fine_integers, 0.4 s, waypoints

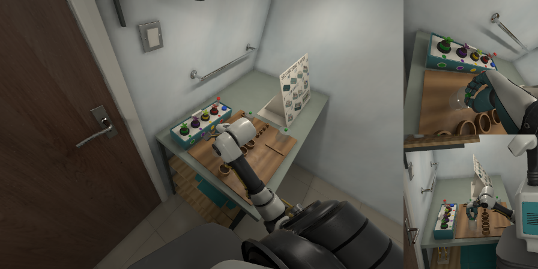R 430 -329 88, 5 -1 -100, 95 -30 5, 8, tips 15 37 124, 24 59 125, 6 59 125, -10 40 66, -22 39 60. Base. Head -28 45. Camera 87 -42 623, 59 -33 -74, -47 -88 2
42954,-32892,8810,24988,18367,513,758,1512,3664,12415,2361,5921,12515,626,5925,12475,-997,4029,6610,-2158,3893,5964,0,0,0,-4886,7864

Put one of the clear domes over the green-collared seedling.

43298,-32679,16277,24972,18358,540,0,1613,4964,12014,2265,5219,12256,623,5315,12215,-995,4029,6180,-2005,3919,5480,11,1,1,-4879,7863
